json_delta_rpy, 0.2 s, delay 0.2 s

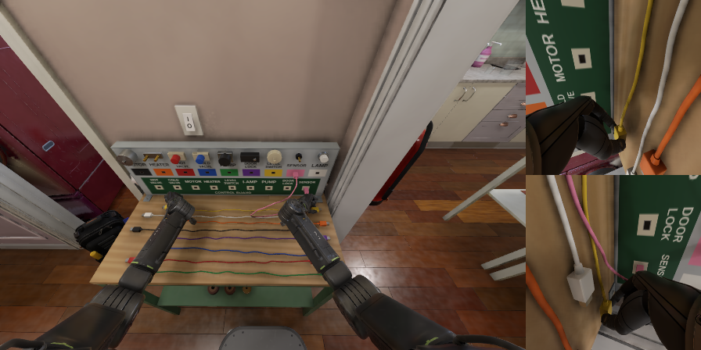R 566 -222 824, -1 -76 -64, 100 -1 0, 6, tips 13 26 104, 13 51 105, 6 37 57, -8 34 51, -17 33 47. L 575 407 826, 1 77 -64, -100 2 0, 6, tips 13 -26 104, 13 -51 105, 5 -37 57, -8 -34 51, -17 -33 46. Base. Head 0 45. Camera 136 1 1462, 71 0 -71, 0 -100 0

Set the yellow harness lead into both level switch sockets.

{"right": {"position": {"x": -9.5, "y": 10.5, "z": 23.1}, "rotation": {"roll": -0.5, "pitch": -0.1, "yaw": 8.0}, "grip": 0.00, "middle": {"middle_x": 0.1, "middle_y": 0.1, "middle_z": -1.4}, "ring": {"ring_x": 0.1, "ring_y": -0.1, "ring_z": -2.0}, "little": {"little_x": 0.1, "little_y": -0.3, "little_z": -1.0}}, "left": {"position": {"x": -15.9, "y": -21.2, "z": 21.6}, "rotation": {"roll": 0.0, "pitch": -0.1, "yaw": -7.4}, "grip": 0.00, "ring": {"ring_x": 0.2, "ring_y": 0.2, "ring_z": -2.1}, "little": {"little_x": -0.5, "little_y": 0.0, "little_z": -2.0}}}
